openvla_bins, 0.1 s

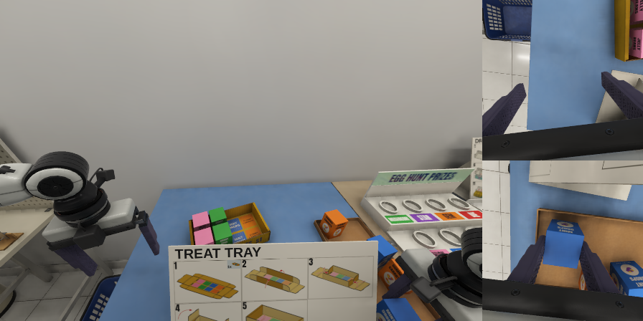R 368 355 368, 0 84 54, -5 -54 84, 54. L -286 240 396, 0 84 54, 94 -18 28, 128. Base. Camera 1378, 0 -84 -54

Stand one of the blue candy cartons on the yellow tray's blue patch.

128 126 127 128 128 128 97 128 128 128 128 128 128 254 128 128 128
